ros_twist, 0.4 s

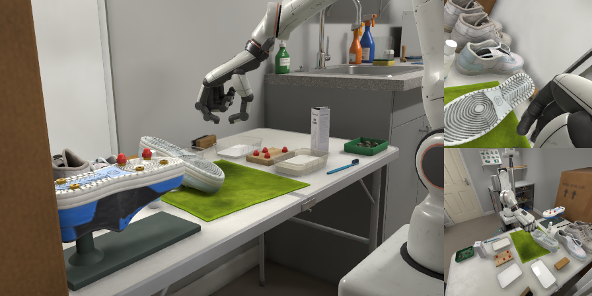R 642 -58 854, 1 2 -100, 86 52 2, 9, tips 24 45 154, 25 89 156, 9 62 105, -14 57 94, -30 55 85. Base. Camera -112 767 1072, 66 -71 -24, -74 -67 -3

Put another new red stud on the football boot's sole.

twist: {linear: {x: 0.076, y: -0.260, z: -0.055}, angular: {x: -0.02, y: 0.03, z: 0.20}}
gripper: {position: 0.009}
thumb: {thumb_x: 0.000, thumb_y: 0.000, thumb_z: 0.000}
index: {index_x: 0.000, index_y: 0.000, index_z: 0.000}
middle: {middle_x: 0.000, middle_y: 0.000, middle_z: 0.000}
ring: {ring_x: 0.000, ring_y: 0.000, ring_z: 0.000}
little: {little_x: 0.000, little_y: 0.000, little_z: 0.000}
cmd_vel: {linear: {x: 0.000, y: 0.000}, angular: {z: 0.000}}
